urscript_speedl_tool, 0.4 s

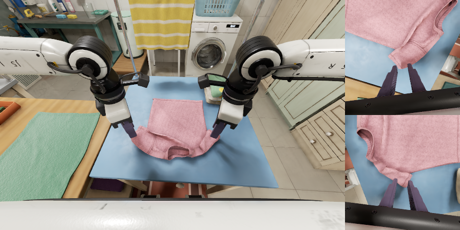R 156 364 212, 0 100 0, 41 0 91, 30. L -150 364 214, 0 100 -1, 43 -1 -90, 30. Base. Head 0 52. Camera 1227, 0 79 61, 100 0 0

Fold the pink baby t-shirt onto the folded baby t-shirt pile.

speedl(in_tool([0.015, 0.017, 0.068, 0.00, 0.00, 0.45]), a=5) # right
rq_move(200) # right
speedl(in_tool([0.006, 0.000, 0.069, 0.01, 0.01, -0.67]), a=5) # left
rq_move(194) # left
set_base([0.000, 0.000, 0.000])
set_head([0.00, 0.00])
